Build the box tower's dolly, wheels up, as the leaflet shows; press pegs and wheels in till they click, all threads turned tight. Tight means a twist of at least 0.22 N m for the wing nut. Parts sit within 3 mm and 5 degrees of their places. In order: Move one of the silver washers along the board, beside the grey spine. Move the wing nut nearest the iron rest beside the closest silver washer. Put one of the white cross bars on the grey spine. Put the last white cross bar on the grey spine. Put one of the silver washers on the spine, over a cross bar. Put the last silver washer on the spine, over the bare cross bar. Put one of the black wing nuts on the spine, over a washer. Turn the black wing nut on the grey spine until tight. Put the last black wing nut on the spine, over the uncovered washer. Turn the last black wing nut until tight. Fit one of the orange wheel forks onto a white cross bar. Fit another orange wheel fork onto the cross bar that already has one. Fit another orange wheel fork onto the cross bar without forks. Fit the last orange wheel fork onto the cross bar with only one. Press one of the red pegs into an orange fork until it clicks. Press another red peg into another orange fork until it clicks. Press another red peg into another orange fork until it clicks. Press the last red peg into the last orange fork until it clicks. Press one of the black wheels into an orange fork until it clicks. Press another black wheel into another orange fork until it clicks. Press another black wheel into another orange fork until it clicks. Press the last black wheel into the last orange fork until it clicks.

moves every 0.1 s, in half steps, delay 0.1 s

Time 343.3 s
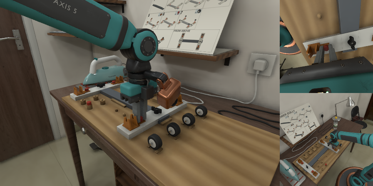C523 R499572366500600500574499567016

R498520498
R500512498
R500506498
R500500498498500500510
R500498498498500500507
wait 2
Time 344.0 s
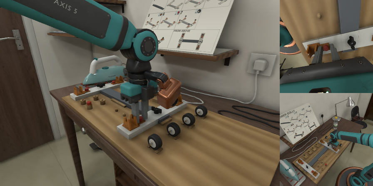C523 R499572366500600500574500567023

R498496498
R498484498
R498464498
R498432498
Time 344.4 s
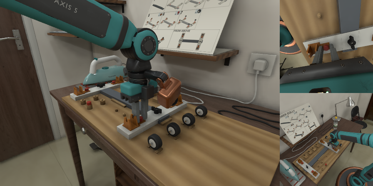C523 R499571366500600499574500567023

R496404501
R489394506
R474400515500500500509
R452432529
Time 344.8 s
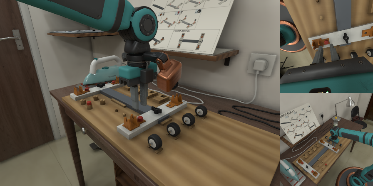C523 R498556367500600500574500567032

R430464543
R408496555
R394514565
R386526570
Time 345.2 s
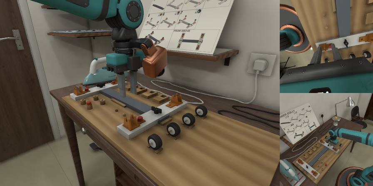C523 R488552373501600499574500567032

R383530573
R379530574
R379532574502500502500
R379530576
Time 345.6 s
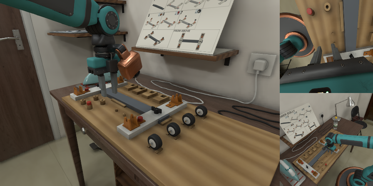C523 R468557386501600499574500567032

R383532573
R397530563
R416530551
R443530534
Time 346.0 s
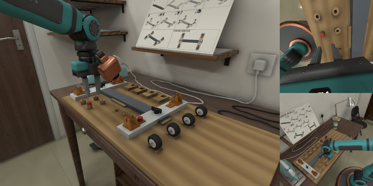C523 R453561395501600499574500567032

R467532520
R485528507
R494520501
hold
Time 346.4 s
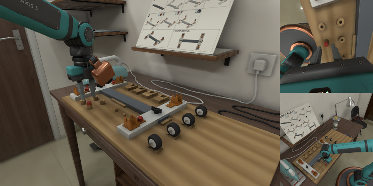C523 R448566399500600500574500567032

hold
R498500500
hold
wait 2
R498508498
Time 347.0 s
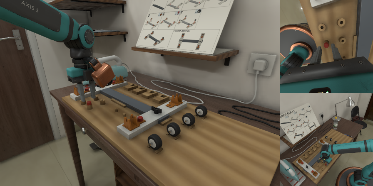C523 R448567399500600500574500567032

R498518498
R498524498
R500524500
R500520498
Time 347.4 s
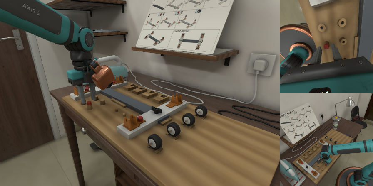C523 R447571399500600500574500567032

R500514498
hold
hold
hold
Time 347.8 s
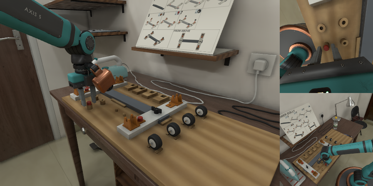C523 R448572399500600500574500567032

R498498500500500500468
hold
hold
hold
R500490498
